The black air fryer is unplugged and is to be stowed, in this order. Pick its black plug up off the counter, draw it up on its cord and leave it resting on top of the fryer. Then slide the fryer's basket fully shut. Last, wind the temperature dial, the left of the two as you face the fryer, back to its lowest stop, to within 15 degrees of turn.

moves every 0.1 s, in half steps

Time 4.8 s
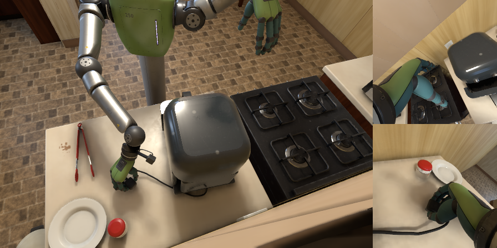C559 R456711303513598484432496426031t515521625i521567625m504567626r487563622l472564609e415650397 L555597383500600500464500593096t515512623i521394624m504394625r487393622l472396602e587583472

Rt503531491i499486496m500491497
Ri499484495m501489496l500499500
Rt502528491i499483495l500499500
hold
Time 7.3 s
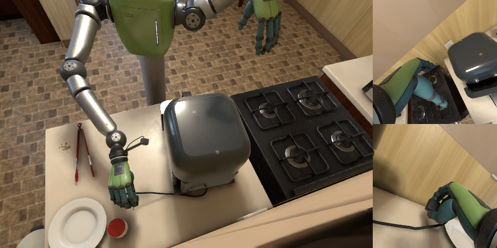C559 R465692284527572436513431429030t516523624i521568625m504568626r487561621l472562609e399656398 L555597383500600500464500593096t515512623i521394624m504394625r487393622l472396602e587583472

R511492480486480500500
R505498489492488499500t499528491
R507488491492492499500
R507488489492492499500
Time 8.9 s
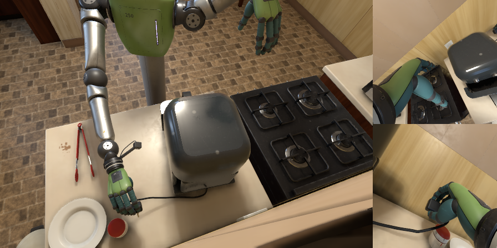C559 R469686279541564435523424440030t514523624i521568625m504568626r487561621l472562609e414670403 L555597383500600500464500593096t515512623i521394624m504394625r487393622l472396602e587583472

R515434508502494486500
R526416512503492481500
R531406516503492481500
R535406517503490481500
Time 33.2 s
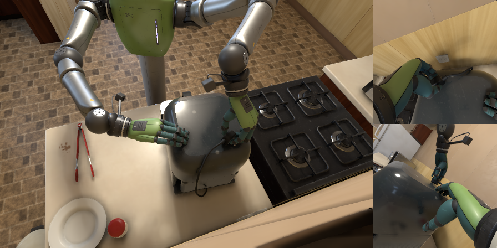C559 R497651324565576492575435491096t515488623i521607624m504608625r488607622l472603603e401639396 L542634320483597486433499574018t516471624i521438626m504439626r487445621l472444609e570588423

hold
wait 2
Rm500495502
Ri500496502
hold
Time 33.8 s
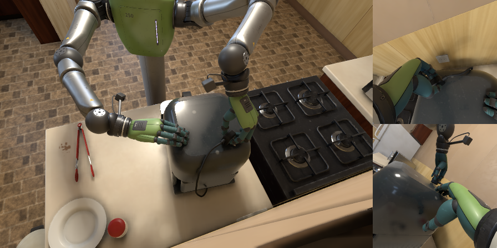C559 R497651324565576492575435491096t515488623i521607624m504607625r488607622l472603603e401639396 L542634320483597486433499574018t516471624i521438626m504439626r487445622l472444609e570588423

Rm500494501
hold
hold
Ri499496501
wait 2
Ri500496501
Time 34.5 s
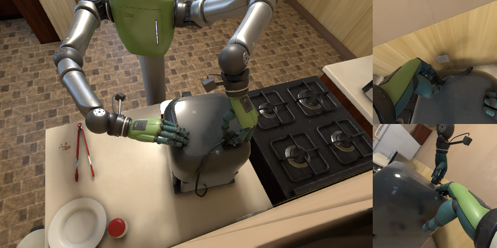C559 R497651324565576492575435491096t515488623i521606624m504607625r488607622l472603603e401639396 L542634320483597486433499574018t516471624i521438626m504439626r487445622l472444609e570588423

Ri500495501
Ri500494502
Ri500493502
Ri500492502
Ri500491502 Lt501470488i499520493
Ri500490502
Ri500489503m501495501
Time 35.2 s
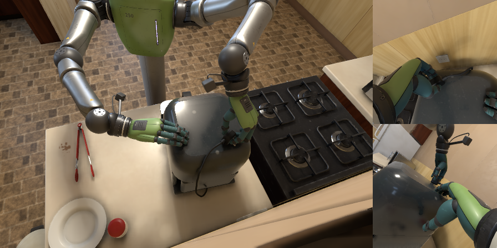C559 R497650324565576492575435491096t515488623i521604624m504606625r488607622l472603603e401639396 L542634320483597486433499574018t515471624i520438626m504438626r487445622l472444609e570588423

Ri500488503
Ri500488503
Ri500488503
Rm500496500
hold
Rm500497500
hold
Rm500498500
hold
hold
Rm500498501
Rm500499501
hold
hold
hold
hold
Rm500499500
hold
hold
hold
hold
Rm501500500
hold
hold
hold
Rm499500500
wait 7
Rm500499501
hold
hold
Lt502471489i500521492
Rm500499500
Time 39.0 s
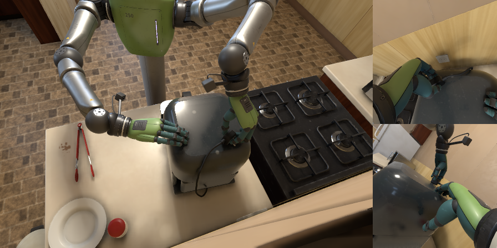C559 R497650324565576493575434491096t515488623i521603625m504606626r488607622l472603603e401639396 L542634320483597486433499574018t515471624i520438626m504438626r487445622l472444609e570588423

hold
hold
hold
hold
Rm500499500
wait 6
Rm500500499
hold
Ri499488503
hold
Rm500500501
hold
hold
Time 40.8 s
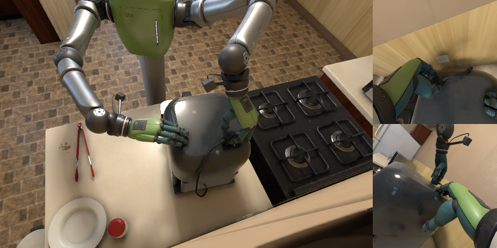C559 R497650325565576493575434491096t515488623i520603625m504607625r488607622l472603603e401639396 L542634320483597486433499574018t515471624i521438626m504438626r487445622l472444609e570588423

hold
hold
Ri500488502 Lt503471489
hold
Rm500499500
hold
Ri501488503
hold
hold
hold
hold
Ri500488503
hold
hold
hold
Rm500499500
hold
hold
hold
Rm500499500
hold
hold
hold
Rm500499501
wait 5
Rm500498500
hold
Ri499488503
hold
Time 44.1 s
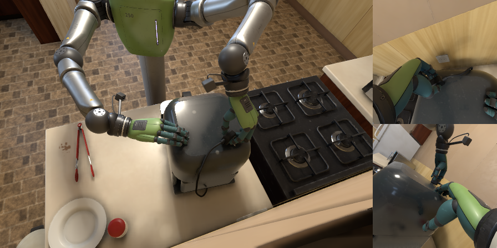C559 R497650324565576493575434491096t515488623i521603625m504606625r488607622l472603603e401639396 L542634320483597486433499574018t515471624i521438626m504438626r487445622l472444609e570588423

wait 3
Rm500499500
hold
hold
Ri500488503m501499500
hold
Lt504471489i499521491
hold
hold
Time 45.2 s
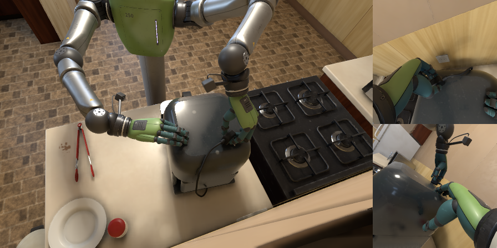C559 R497650324565575493575434491096t515488623i521603625m505606625r488607622l472603603e401639396 L542634320483597486433499574018t515472624i521439626m504439626r487445622l472444609e570588423

Ri500489502
Rm499500500
hold
hold
Ri501488503
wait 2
Ri500488503
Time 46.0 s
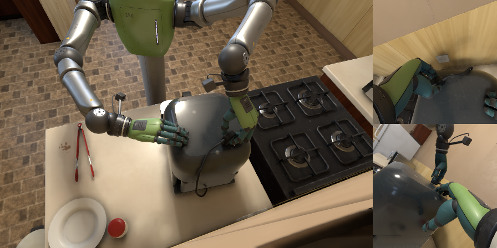C559 R497650324565576493575434491096t515488623i521604625m504607625r488607622l472603603e401639396 L542634320483597486433499574018t516472624i521439626m504439626r487445622l472444609e570588423

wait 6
Rm500499501
hold
hold
L498500502500496502500
L495500507498490502500
L490500514496482503500
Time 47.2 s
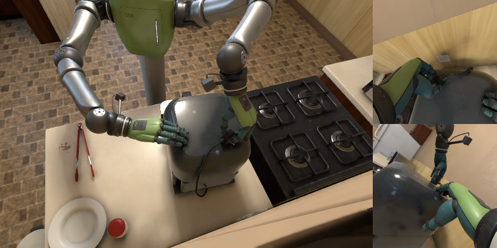C559 R497650324565576493575434491096t515488623i521603625m504606626r488607622l472603603e401639396 L541634321482597484429499571018t516472624i521439626m504439626r487445622l472444609e570588423

Rm500499500 L486500518495474505500e497494505
L485500520493470507500e500500500
L484500518493470507500e502504498
L485500520493470507500e495498497
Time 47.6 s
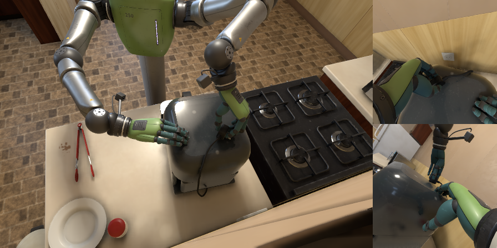C559 R497650324565576493575434491096t515488623i521603625m504606626r488607622l472603603e401639396 L538634325482595474415499553018t516472624i521439626m504439626r487445622l472444609e569587424

L485500520495470505500e492492497
L485500520495470505500e491498493
Ri499488502m500499499 L484500518495470507500e495504491
L485498520493470507500t502471490e493500491
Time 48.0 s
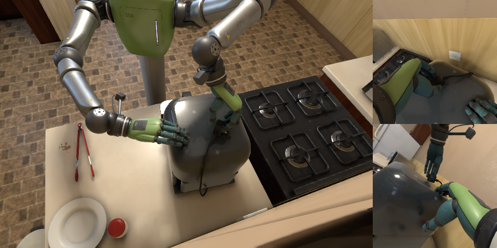C559 R497650324565576493575434491096t515488623i521603625m504606625r488607622l472603603e401639396 L535634329485593466405497532018t515472624i521439626m504439626r487445622l472444609e568587423

Ri499488503 L483500521493470507500e487494494
Ri500488503 L482500519495470507500e488498490
Rm501499501 L483500521495470507500e492506485
L483500521493470505500e490504487
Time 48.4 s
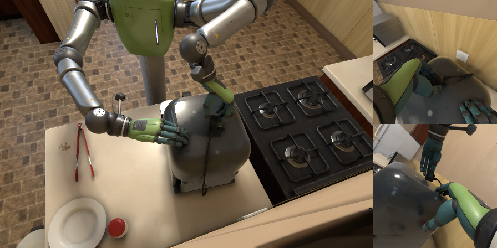C559 R497650324565576493575434491096t515488623i521603625m504606625r488607622l472603603e401639396 L532633333490590458401493510018t515472625i521439626m504439626r487446622l472444609e566587421

L483498521493472505500
L484498518495474505500
L488498516495476505500
Rm499500500 L490498516497478505500
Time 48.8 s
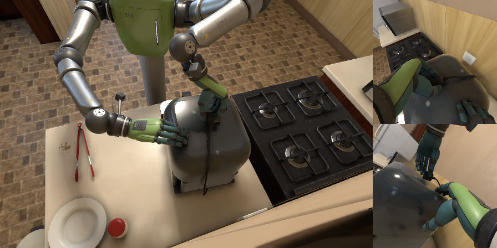C559 R497650324565575493575434491096t515488623i521603625m505606625r488607622l472603603e401639396 L529633336496588452401490491018t515472625i521439626m504440625r487446622l472444609e562585419

L490496516497482505500
L492496513497486505500
L493496511496488503500
Lt503469488
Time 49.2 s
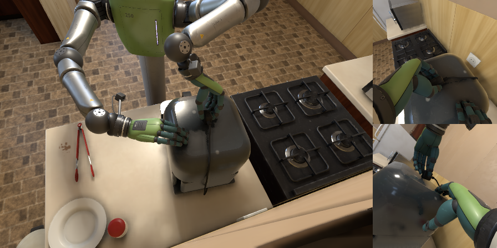C559 R497650324565575493575434491096t515488623i521603625m504606625r488607622l472603603e401639396 L527633338499587450403488481018t516473625i521439626m504440625r487446622l472444609e560584418

L499496506
hold
hold
hold
hold
Rm500499501
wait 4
Ri499488503 Lt501470488m500509496
Rm500499500
hold
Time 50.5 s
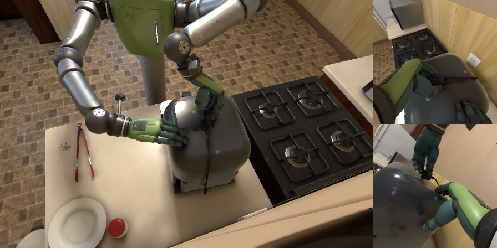C559 R497650324565575493575434491096t515488623i521603625m504606626r488607622l472603603e401639396 L527633338499587450403488481018t516472625i521439626m503440625r487446622l472444609e560584418

hold
hold
hold
Rm500499499
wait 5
Rm500500501
hold
hold
L499494508
L499494510
L499494510m501508497
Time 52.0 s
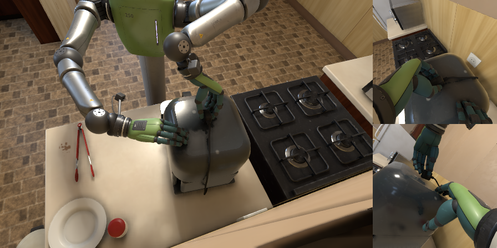C559 R497650324565575493575434492096t515488623i521603625m504607625r488607622l472603603e401639396 L527633339499587450403488481018t516473625i521439626m503440625r487446621l472444609e560584418

Ri498488502 L499494510
hold
R498510498501500504500 L499494508
hold
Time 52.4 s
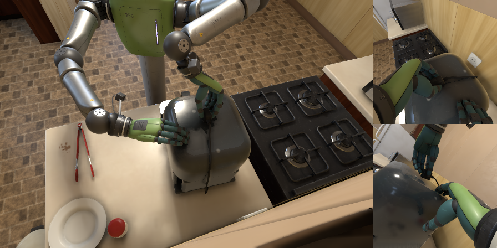C559 R498650325565576493575434492096t515488623i521604624m504607625r488607622l472603603e402639396 L527633339499587450403488481018t516472625i521439626m504440625r487446621l472444609e560584418

hold
hold
Rm500498500
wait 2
Ri498488503
hold
Lt500470489r500501500
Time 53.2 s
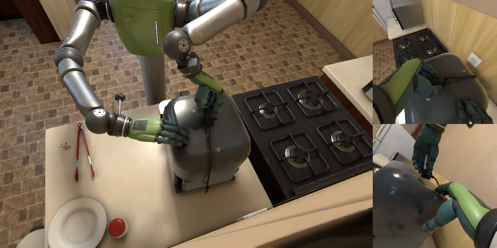C559 R497650325565576493575435492096t515488623i521604625m504607625r488607622l472603603e402639396 L527633340499587450403487481018t516472624i521439626m504440625r487446621l472444609e560584418

L501496504
hold
hold
hold
Rm500498501
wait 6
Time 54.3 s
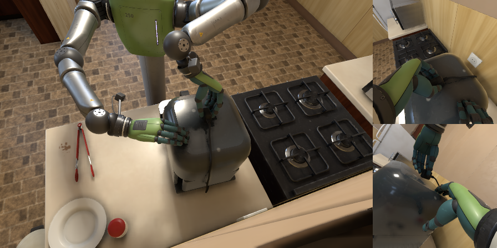C559 R497650325565576493575434492096t515488623i521604625m504606626r488607622l472603603e402639396 L527633340499587450403487481018t515472625i521439626m504439625r487446622l472444609e560584418

hold
Rm500499500
Ri497488503
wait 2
L500496502500504500500
Ri498488502 L502498498502508500500
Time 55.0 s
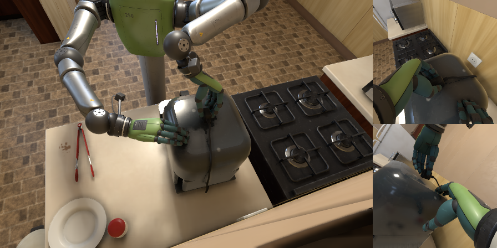C559 R497650325565576493575434492096t515488623i520604625m504607625r488607622l472603603e402639396 L527633340498587450403488481018t515472625i521439626m504439625r487446622l472444609e560584418

R497508496 L505498491506514497500
R495504497i498489502m499498500 L508500487508520497500
R492496497i499489502 L510502484510524497500
R488490498m500499500 L510502482510524497500
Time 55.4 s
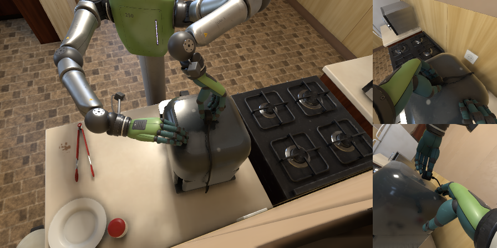C559 R497649325565576493575435492096t515488623i519600625m504605625r488607622l472603603e401638396 L528633337494590456401490494018t514472624i521439626m504439625r487446622l472444609e562585419

R488484500i500491502m500501500 L508504483508520499500
R488480502 L506504487506516499500t503470488m501508497
R492482501i501499501m500501500
R494488501i502510498 L501504496
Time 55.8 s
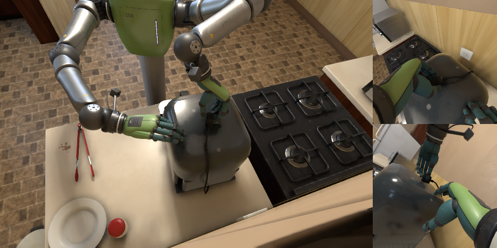C559 R494646325564576493576436492096t515488623i519592627m504606625r488607622l472603603e399635396 L529634335490592461400491504018t514472624i521440626m504439625r487446622l472444609e563586419

R498494500i502513497
hold
hold
hold
Ri500501500 Lt504470489
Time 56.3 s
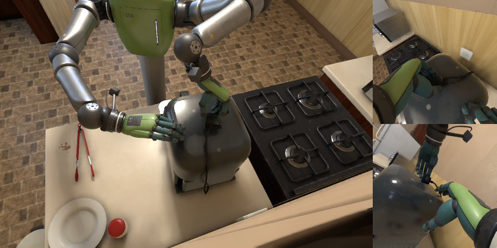C559 R494645325564577493576436492096t515488623i521606624m504606625r488607622l472603603e399635396 L529634335490592461400491504018t514472624i521440626m504439625r487446622l472444609e563586419

hold
Lt502484496i499511496m500504499
Lt499500500i500501500m500501500
Lt499501500i500499500m500499500r500499500l500499500
Lt500501500i500498500m500498500r500498500l500498500
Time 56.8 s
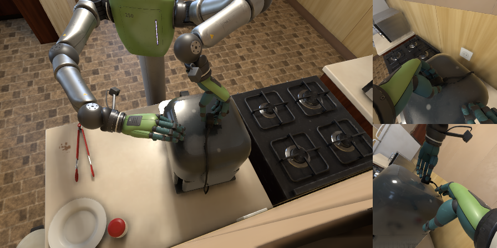C559 R494645325564577493576436492096t515488623i521605625m504606625r488607622l472603603e399635396 L529634335490592461400491505021t514475625i521439626m504438626r487446622l472444609e563586419

Lt500501500i500498500m500497500r500496500l500497500
Lt500502500i500497500m500497500r500496500l500496500
Lt500506499i500490499m500492499r500490500l500491500
Lt501510500i499484499m500488500r499476500l499484501
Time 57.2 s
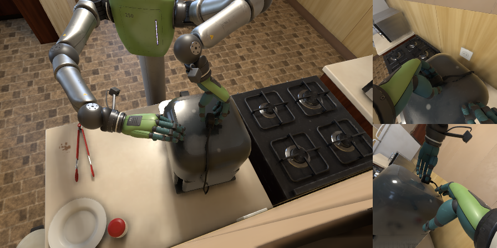C559 R494645325564577493576436492096t515488623i521605625m504606625r488607622l472603603e399635396 L529634335490592461400491505029t514477624i522433626m504433625r487441621l472438609e563586419

Lt501513500i499478499m500484500r500476500l500481501
Lt501510500i499479498m500487500r501485500l499482500
Lt500506500i500491500r501492500l501489499
Li500502501r500497500l501494499
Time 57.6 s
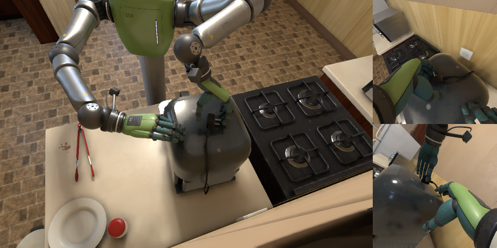C559 R494645325564577493576436492096t515488623i521605625m504606625r488607622l472603603e399635396 L529634335490592461400491505062t515490624i521409624m504417625r488417622l471415609e563586419

Li500506501
hold
hold
L500498500
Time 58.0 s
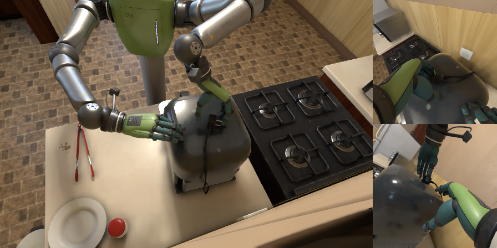C559 R494645325564577493576436492096t515488623i521605625m504606625r488607622l472603603e399635396 L529634335490592461400491504061t515491625i521415625m504416625r487415622l472413609e563586419

L502498500
hold
hold
L502498500
